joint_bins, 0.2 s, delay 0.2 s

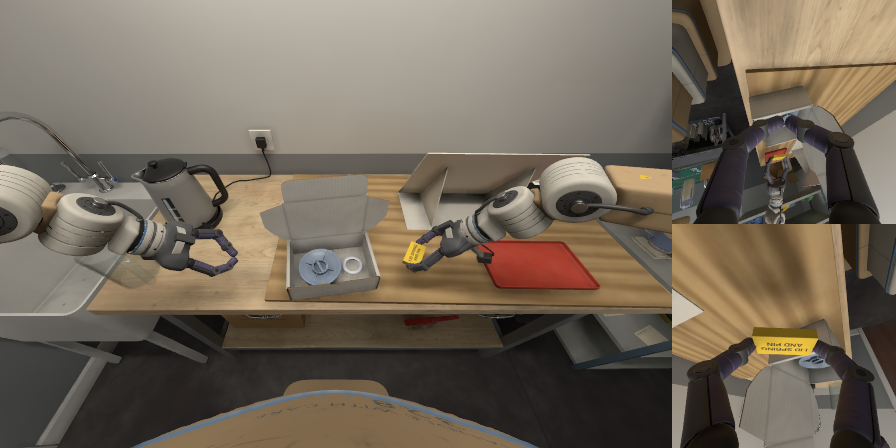R joints 93 51 -107 112 -45 -4 -2, 416 -203 124, 25 43 -87, -87 49 0, 65, tips 0 -40 146, 0 41 147. L joints 58 66 -54 126 -66 -5 -32, 374 235 169, 30 -50 -81, 95 16 26, 0, tips 0 9 143, 0 -7 145. Torso joints 627. Base. Head 0 48. Camera 95 0 594, 67 0 -75, 0 -100 0

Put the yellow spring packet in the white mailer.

128 101 130 107 125 144 112 101 128 128 128 128 128 128 128 128 128 128 128 128 128 0 128 130 129 128 125 131 128 128 128 128 128 128
